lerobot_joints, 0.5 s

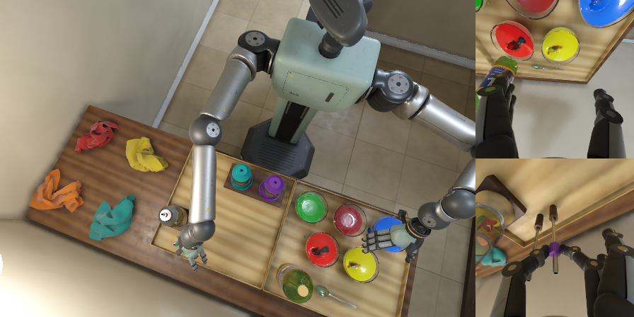R joints 100 10 -126 41 -64 14 66, 787 -251 171, 30 -16 -94, 50 86 1, 11, tips 0 -15 144, 23 81 144, 0 13 146, -23 80 144. L joints 85 78 -66 115 -83 -11 35, 552 422 283, 50 1 -87, -1 100 0, 126, tips 0 75 145, 23 -74 147, 0 -74 146, -23 -74 147. Torso joints 810. Base. Camera 652 -81 1232, -25 -10 -96, -33 94 -1
{"right_j1.pos": 99.9, "right_j2.pos": 10.3, "right_j3.pos": -126.0, "right_j4.pos": 40.7, "right_j5.pos": -63.8, "right_j6.pos": 14.5, "right_j7.pos": 66.3, "right_grip.pos": 8, "right_thumb_x.pos": 0.0, "right_thumb_y.pos": -14.9, "right_thumb_z.pos": 144.3, "right_index_x.pos": 23.0, "right_index_y.pos": 80.9, "right_index_z.pos": 143.8, "right_middle_x.pos": 0.0, "right_middle_y.pos": 13.3, "right_middle_z.pos": 146.0, "right_ring_x.pos": -23.0, "right_ring_y.pos": 80.0, "right_ring_z.pos": 144.3, "left_j1.pos": 84.6, "left_j2.pos": 78.2, "left_j3.pos": -65.7, "left_j4.pos": 115.3, "left_j5.pos": -83.4, "left_j6.pos": -11.2, "left_j7.pos": 35.2, "left_grip.pos": 100, "left_thumb_x.pos": 0.0, "left_thumb_y.pos": 75.5, "left_thumb_z.pos": 144.9, "left_index_x.pos": 23.0, "left_index_y.pos": -74.0, "left_index_z.pos": 146.8, "left_middle_x.pos": 0.0, "left_middle_y.pos": -73.8, "left_middle_z.pos": 146.5, "left_ring_x.pos": -23.0, "left_ring_y.pos": -74.3, "left_ring_z.pos": 146.8, "t1.pos": 810.0, "forward.pos": 0.0, "left.pos": 0.0, "turn_left.pos": 0.0}

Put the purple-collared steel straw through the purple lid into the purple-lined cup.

{"right_j1.pos": 104.6, "right_j2.pos": 9.9, "right_j3.pos": -125.3, "right_j4.pos": 40.2, "right_j5.pos": -68.5, "right_j6.pos": 16.9, "right_j7.pos": 64.1, "right_grip.pos": 0, "right_thumb_x.pos": 0.0, "right_thumb_y.pos": -0.6, "right_thumb_z.pos": 137.5, "right_index_x.pos": 23.0, "right_index_y.pos": 78.3, "right_index_z.pos": 145.1, "right_middle_x.pos": 0.0, "right_middle_y.pos": -9.3, "right_middle_z.pos": 135.0, "right_ring_x.pos": -23.0, "right_ring_y.pos": 78.0, "right_ring_z.pos": 145.3, "left_j1.pos": 84.6, "left_j2.pos": 78.2, "left_j3.pos": -65.6, "left_j4.pos": 115.3, "left_j5.pos": -83.4, "left_j6.pos": -11.1, "left_j7.pos": 35.2, "left_grip.pos": 100, "left_thumb_x.pos": 0.0, "left_thumb_y.pos": 75.0, "left_thumb_z.pos": 145.2, "left_index_x.pos": 23.0, "left_index_y.pos": -73.9, "left_index_z.pos": 146.9, "left_middle_x.pos": 0.0, "left_middle_y.pos": -73.8, "left_middle_z.pos": 146.5, "left_ring_x.pos": -23.0, "left_ring_y.pos": -73.5, "left_ring_z.pos": 147.1, "t1.pos": 810.0, "forward.pos": 0.2, "left.pos": 0.0, "turn_left.pos": 0.0}
